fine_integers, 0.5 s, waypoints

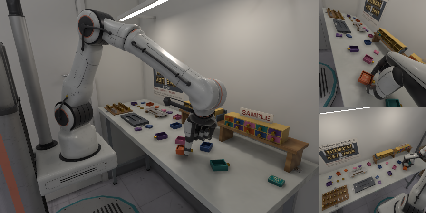R 404 -320 45, -13 16 -98, 80 60 0, 18, tips 21 39 176, 22 95 178, 9 62 91, -14 58 81, -31 59 73. Base. Camera -42 -792 405, 53 80 -28, 82 -57 -4
40432,-31952,4466,-13244,-26384,-1314,1806,2137,3889,17633,2191,9497,17792,912,6154,9064,-1361,5836,8095,-3078,5900,7314,0,0,0

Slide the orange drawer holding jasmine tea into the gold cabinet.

45015,-26610,8622,-22196,-20063,-2433,340,2251,5549,17243,2401,7839,17384,912,6333,8927,-1467,6030,7942,-3048,5933,7188,4,2,-1
